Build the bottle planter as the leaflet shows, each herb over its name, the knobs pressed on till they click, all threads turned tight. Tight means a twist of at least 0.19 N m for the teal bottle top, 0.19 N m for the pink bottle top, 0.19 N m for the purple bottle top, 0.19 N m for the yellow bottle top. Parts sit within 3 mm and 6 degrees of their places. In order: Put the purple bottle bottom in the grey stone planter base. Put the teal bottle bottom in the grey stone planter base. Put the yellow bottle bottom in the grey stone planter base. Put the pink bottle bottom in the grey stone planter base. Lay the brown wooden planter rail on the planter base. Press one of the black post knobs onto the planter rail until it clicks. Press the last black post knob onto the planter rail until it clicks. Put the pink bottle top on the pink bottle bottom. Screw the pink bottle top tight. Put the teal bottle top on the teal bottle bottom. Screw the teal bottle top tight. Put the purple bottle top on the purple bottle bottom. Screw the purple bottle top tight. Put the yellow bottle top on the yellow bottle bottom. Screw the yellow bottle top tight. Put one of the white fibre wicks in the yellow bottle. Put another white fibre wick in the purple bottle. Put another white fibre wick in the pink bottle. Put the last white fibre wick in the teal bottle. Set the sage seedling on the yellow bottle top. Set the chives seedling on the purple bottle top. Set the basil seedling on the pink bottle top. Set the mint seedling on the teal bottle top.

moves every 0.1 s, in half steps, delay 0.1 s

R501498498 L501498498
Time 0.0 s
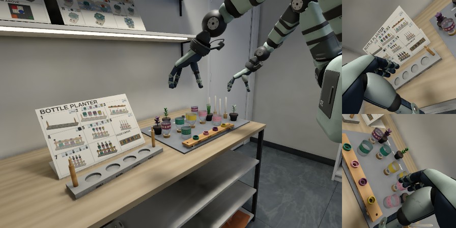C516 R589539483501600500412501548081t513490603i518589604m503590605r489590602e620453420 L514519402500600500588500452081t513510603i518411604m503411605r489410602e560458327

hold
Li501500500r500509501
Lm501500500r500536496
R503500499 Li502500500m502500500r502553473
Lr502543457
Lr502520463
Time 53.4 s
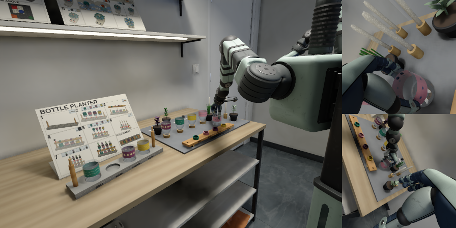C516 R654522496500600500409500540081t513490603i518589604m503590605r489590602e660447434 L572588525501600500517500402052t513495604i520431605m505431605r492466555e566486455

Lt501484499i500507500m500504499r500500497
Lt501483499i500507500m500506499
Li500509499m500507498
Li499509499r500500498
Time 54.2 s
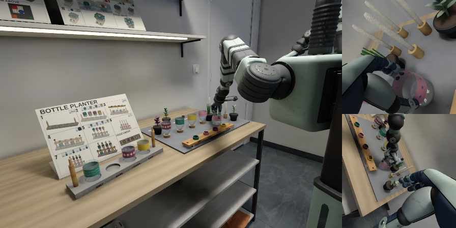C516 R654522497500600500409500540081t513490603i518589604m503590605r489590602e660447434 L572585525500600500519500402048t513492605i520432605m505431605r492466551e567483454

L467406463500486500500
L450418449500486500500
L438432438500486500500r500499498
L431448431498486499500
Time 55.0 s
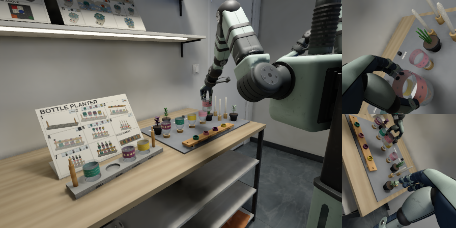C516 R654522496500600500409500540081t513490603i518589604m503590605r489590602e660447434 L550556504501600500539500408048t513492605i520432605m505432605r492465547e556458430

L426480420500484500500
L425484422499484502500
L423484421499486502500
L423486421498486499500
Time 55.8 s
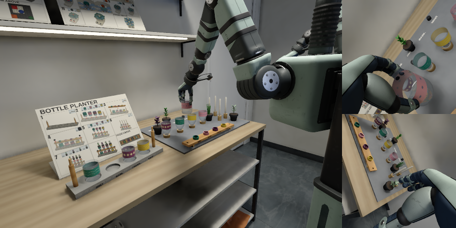C516 R654521496500600500409500540081t513490603i518589604m503590605r489590602e660447434 L517550471501600500557500418048t513492605i520432605m505432605r492464547e542450402

L438492435499488502500e539490510
L427494426500486500500e513496502
L420496421500486500500e499500504
L419498420500486500500e493504514
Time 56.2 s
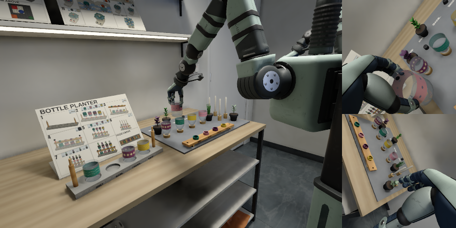C516 R654522497500600500409500540081t513490603i518589604m503590605r489590602e660447434 L503548457501600500565499424048t513492605i520432605m505432605r492464547e550448403

L420498421500484500500e484510523
L421498424499484502500e475514526
L419500423499486502500e464520531
L419504423502486501500e453526533
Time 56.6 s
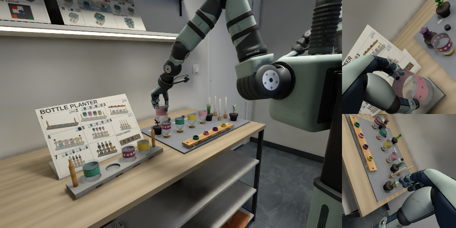C516 R654521496500600500409500540081t513490603i518589604m503590605r489590602e660447434 L485548441501600500573499432048t513492605i520432605m505432605r492464547e547450407

L418506425502484501500e445534530
L417508426500484500500e438534513
L416512428500486500500e432532485
L418518432500486500500
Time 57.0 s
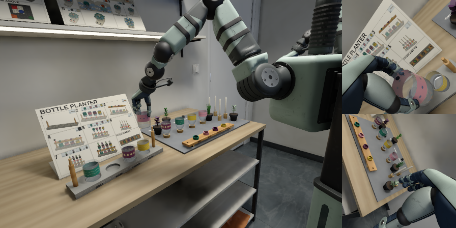C516 R654521496500600500409500540081t513490603i518589604m503590605r489590602e660447434 L465550423501600500581500441048t513492605i520432605m505432605r492464547e532458410

L417526434499484502500
L418536439499484502500
L423552453500486500500
L433568466502486501500
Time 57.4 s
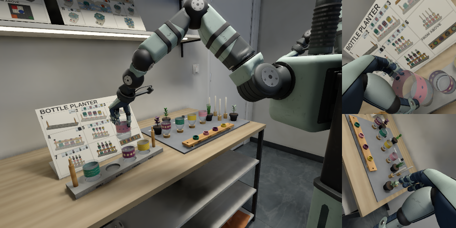C516 R654521496500600500409500540081t513490603i518589604m503590605r489590602e660447434 L446557410501600500587499451048t513492605i520432605m505432605r492464547e517467403

L450584481501484503500
L470590491499486502500
L487580498499488502500
L498560499501490503500
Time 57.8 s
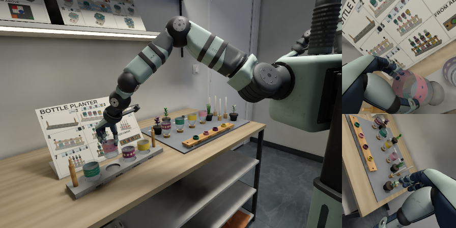C516 R653521496500600500409500540081t513490603i518589604m503590605r489590602e660447435 L436573407501600500591499459048t513492605i520432605m505432605r492464547e508478401

L503532499
hold
hold
hold
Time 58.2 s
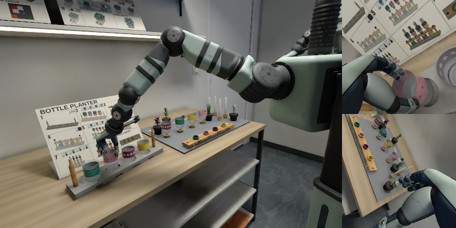C516 R654521496500600500409500540081t513490603i518589604m503590605r489590602e660447435 L436582407500600501593500463048t513492605i520432605m505432605r492464547e505483402

hold
hold
L506496499
hold
hold
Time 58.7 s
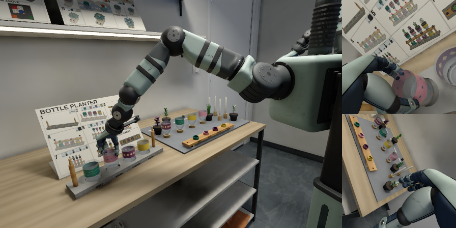C516 R654521496500600500409500540081t513490603i518589604m503590605r489590602e660447434 L436582407500600500593500463048t513492605i520432605m505432605r492464547e505483402

hold
L503498499
L502502501
L502508501
L502510501
L503508499
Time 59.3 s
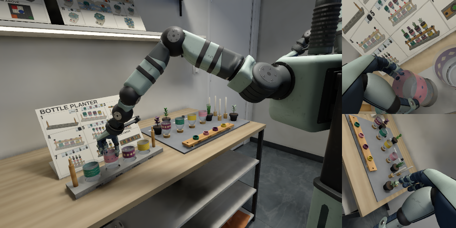C516 R654521496500600500409500540081t513490603i518589604m503590605r489590602e660447434 L436582407500600501593500463048t513492605i520432605m505432605r492464547e505483402

L503506499
L503506499
L503508499
L503508499
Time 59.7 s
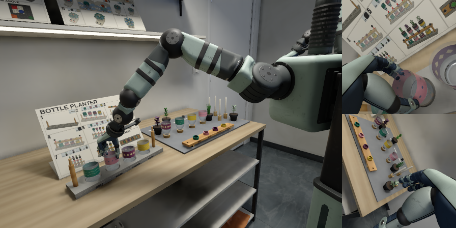C516 R654521496500600500409500540081t513490603i518589604m503590605r489590602e660447434 L436585407500600501593500463048t513492605i520432605m505432605r492464547e504485402

L503508499
L501506498
L501506498
hold
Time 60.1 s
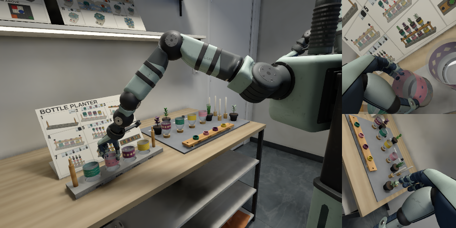C516 R654521496500600500409500540081t513490603i518589604m503590605r489590602e660447434 L436587407500600501593500463048t513492605i520432605m505432605r492464547e503486402

L501498498
L501498498
hold
hold
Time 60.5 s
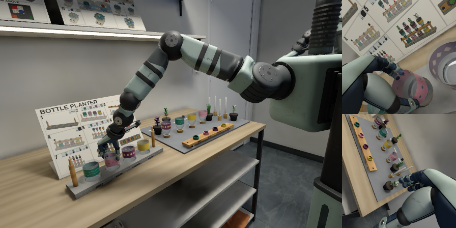C516 R654521496500600500409500540081t513490603i518589604m503590605r489590602e660447434 L436587407500600501593500463048t513492605i520432605m505432605r492464547e503486402

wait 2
Lt501487499i499507500m500505500
L503498499t501494500i500503500m500502500
L503496499t500501500i500500499m500500499
Li500499500m500500499
Lm500499500
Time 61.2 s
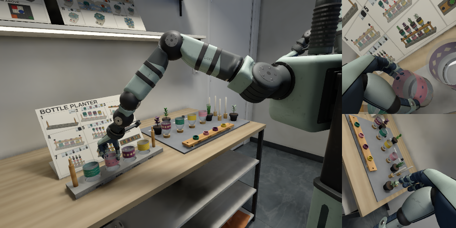C516 R654521496500600500409500540081t513490603i518589604m503590605r489590602e660447434 L436587408500600500593500463050t513494605i520431605m505431605r492464547e503486402

Lt500501500i500499500
Lt500502500i500498500m500498500
Lt500506500i500493500m500493500r500501502
Lt500508500i500490500m500490500r500501504
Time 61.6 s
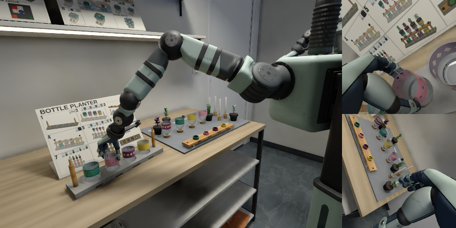C516 R654521496500600500409500540081t513490603i518589604m503590605r489590602e660447434 L436586408500600501593500463054t513496605i520429605m505429605r492464547e503486402

Lt500506500r500501504
Lt500502500r500501505
L502488497t500501500i500498500m500498500r500501504
L504456498r500501503
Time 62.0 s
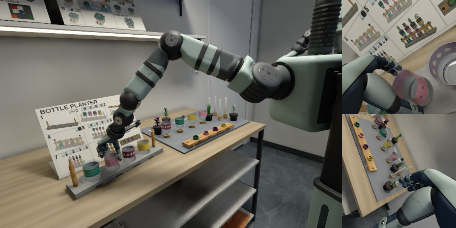C516 R654521496500600500409500540081t513490603i518589604m503590605r489590602e660447435 L436586408500600501593500463070t513502605i520420605m505420605r492466553e503486402

L506426502502502501500i500499500r500500502
L513406509500506500500
L520402516500508500500
L533410533500508500500
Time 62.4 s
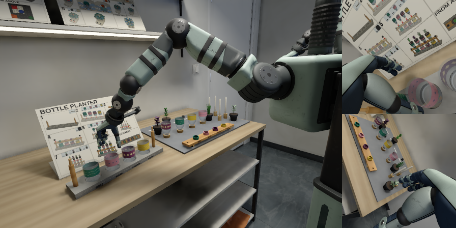C516 R654521496500600500409500540081t513490603i518589604m503590605r489590602e660447435 L437570409500600501592501460072t513503605i520419605m506419605r492466555e509477403

L550426547501510498500
L564446558501510498500
L572468564500510500500
L576484566500510500500
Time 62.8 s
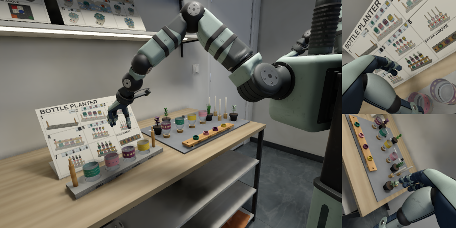C516 R654521496500600500409500540081t513490603i518589604m503590605r489590602e660447435 L449556420500600501589501454072t513503605i520419605m506419605r492466555e521465408

L580498564500508500500
L581508563498508499500
L584514562500510500500
L585520560501510498500
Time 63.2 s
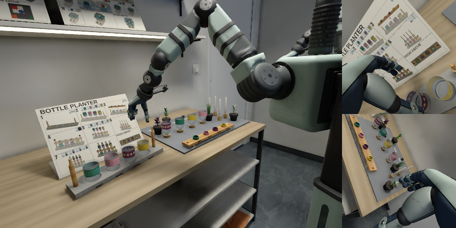C516 R654521496500600500409500540081t513490603i518589604m503590605r489590602e660447434 L468557436500600501585501447072t513503605i520419605m506419605r492466555e536459419

L586524559501510498500
L583526556500510500500
L584530555500510500500
L585532553500510500500
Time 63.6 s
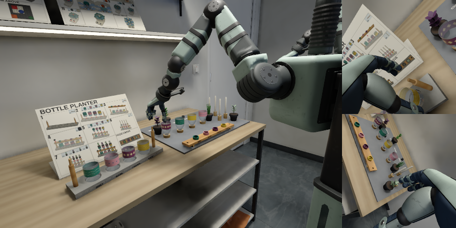C516 R654521496500600500409500540081t513490603i518589604m503590605r489590602e660447434 L484562447500600501581500442072t513503605i520419605m506419605r492466555e544459426

L586532551500510500500
L585532549501508498500
L584532548501508498500
L585534546500510500500
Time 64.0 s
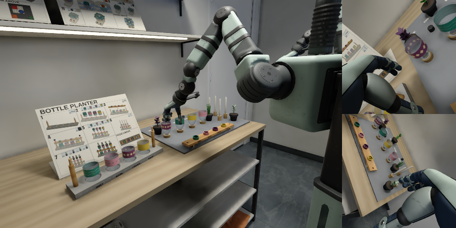C516 R654522496500600500409500540081t513490603i518589604m503590605r489590602e660447434 L502570458501600501577500437072t513503605i520419605m506419605r492466555e555463436

L589536544500510500500e556520528
L589534544500510500500e536508510
L587530543500510500500e525504505
L588530541500508500500e522506507
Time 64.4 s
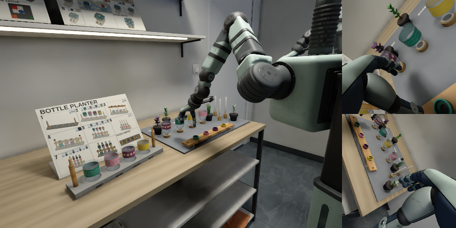C516 R654522496500600500409500540081t513490603i518589604m503590605r489590602e660447434 L521577468500600500572500431072t513503605i520419605m506419605r492466555e567466441

L591528540500508500500e517510511
L595528538500510500500e514514512
L592524536501510498500e508516513
L582518529501508498500e504514512
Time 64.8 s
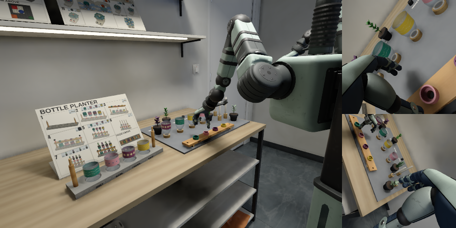C516 R654522496500600500409500541081t513490603i518589604m503590605r489590602e660447434 L541584476500600500567500426072t513503605i520419605m506419605r492466555e571468443

L563510521500506500500e500512510
L533504508e498508506
hold
L499500497
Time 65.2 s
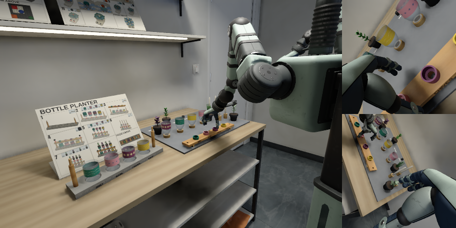C516 R654522496500600500409500540081t513490603i518589604m503590605r489590602e660447434 L552586480500600500565500424072t513503605i520419605m506419605r492466555e572471445

hold
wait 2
L498500496
hold
hold
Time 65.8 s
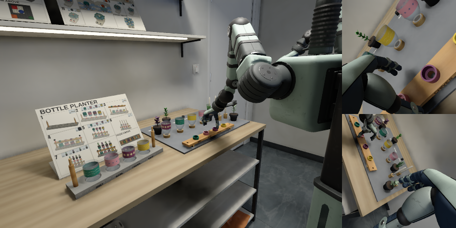C516 R654522496500600500409500540081t513490603i518589604m503590605r489590602e660447434 L552586480501600500564499424072t513503605i520419605m506419605r492466555e572471445

L498512499i500501500m500501500e482512512
L497524501t500496500i500504500m500504500e469526520
L497532501t500495500i500505500m500505500e476532525
L500534500i500505500m500505500e479534524
